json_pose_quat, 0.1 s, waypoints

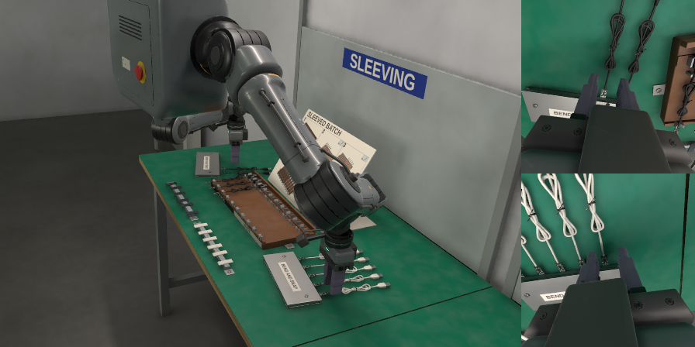R 260 -356 39, 0 0 -100, -30 -95 0, 30. L 450 431 52, 0 0 -100, -48 -87 0, 30. Base. Camera -497 -1113 809, 52 75 -41, 83 -55 4
{"right": {"position": [0.260, -0.356, 0.039], "rotation": [0.001, 0.988, -0.151, -0.001], "gripper": 0.030}, "left": {"position": [0.450, 0.431, 0.052], "rotation": [0.000, -0.968, 0.250, 0.000], "gripper": 0.030}, "base": [0.000, 0.000, 0.000]}

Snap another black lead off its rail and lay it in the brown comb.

{"right": {"position": [0.259, -0.356, 0.039], "rotation": [-0.001, 0.989, -0.148, -0.001]}, "left": {"position": [0.461, 0.425, 0.032]}}
